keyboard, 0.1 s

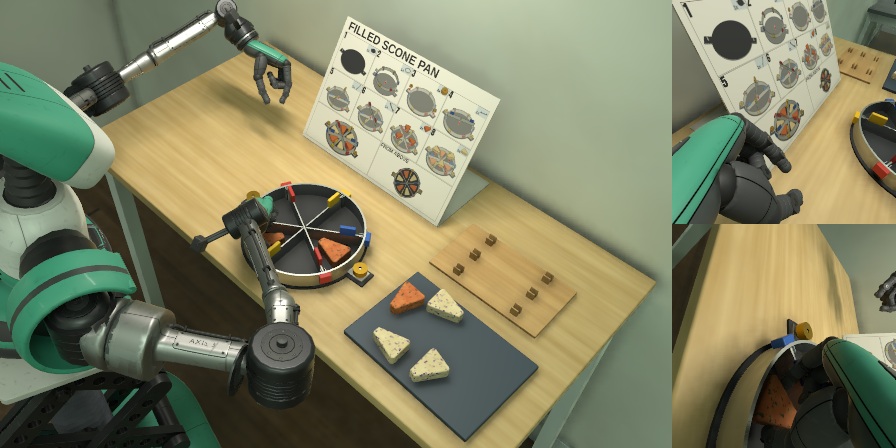R -132 1110 951, 32 94 11, -33 0 94, 25, tips 15 18 124, 15 72 126, 7 44 69, -10 41 61, -21 40 56. L -126 1020 1298, 4 74 -68, -100 -2 -8, 9, tips 15 -30 124, 16 -64 125, 6 -43 74, -10 -40 66, -21 -39 60. Base. Camera 2002, 1 75 67, 100 -1 0

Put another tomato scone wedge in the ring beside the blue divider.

R> r6 z5 thumb 0 -2 0 index 0 4 0 middle 0 0 1 ring 0 0 2
